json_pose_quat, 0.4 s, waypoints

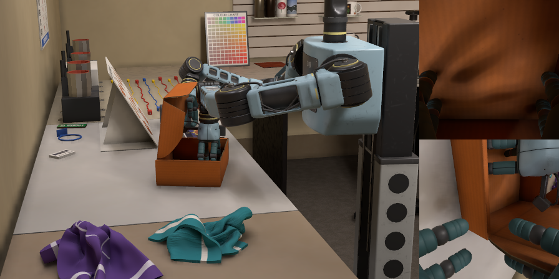R 456 -258 110, 10 72 -68, 14 67 73, 37, tips 19 -27 111, 19 26 111, -19 23 109, -19 -26 111. L 387 -129 14, 0 0 -100, -17 -99 0, 112, tips 18 66 131, 19 -66 131, -19 -66 131, -19 66 131. Base. Camera 458 1659 575, -4 -96 -26, -100 4 -2
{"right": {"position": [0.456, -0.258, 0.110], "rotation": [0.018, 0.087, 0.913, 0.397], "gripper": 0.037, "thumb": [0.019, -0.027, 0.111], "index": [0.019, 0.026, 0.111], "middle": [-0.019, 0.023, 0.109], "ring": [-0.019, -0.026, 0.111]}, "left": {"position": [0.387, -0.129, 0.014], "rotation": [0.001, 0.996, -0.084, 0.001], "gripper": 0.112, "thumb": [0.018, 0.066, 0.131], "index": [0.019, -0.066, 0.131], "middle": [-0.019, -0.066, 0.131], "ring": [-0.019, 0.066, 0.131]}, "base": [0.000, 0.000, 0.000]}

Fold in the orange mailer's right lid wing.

{"right": {"position": [0.442, -0.207, 0.109], "rotation": [0.010, 0.080, 0.913, 0.400], "index": [0.019, 0.027, 0.111], "middle": [-0.019, 0.029, 0.113], "ring": [-0.019, -0.027, 0.110]}, "left": {"position": [0.388, -0.129, 0.004], "rotation": [-0.001, 0.997, -0.083, 0.001], "gripper": 0.102, "thumb": [0.019, 0.062, 0.133], "index": [0.019, -0.056, 0.135], "middle": [-0.019, -0.055, 0.135], "ring": [-0.019, 0.057, 0.134]}}
